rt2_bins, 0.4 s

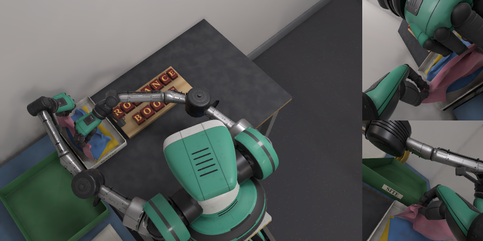R 572 270 112, -2 41 -91, -1 91 41, 0, tips 13 43 125, 25 56 126, 6 59 125, -10 43 56, -22 42 51. L 736 264 114, 32 18 -93, -2 98 19, 0, tips 15 -32 124, 24 -44 124, 7 -44 124, -10 -43 56, -22 -42 51. Base. Camera -165 281 1520, 37 -24 -90, -60 -80 -4

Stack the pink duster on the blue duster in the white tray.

0 128 112 114 131 128 128 255 128 128 128 128 128 128 128 128 128 128 128 128 128 128 128 128 114 112 136 128 128 255 128 128 128 128 128 128 128 128 128 128 128 128 128 128 128 128 128 128
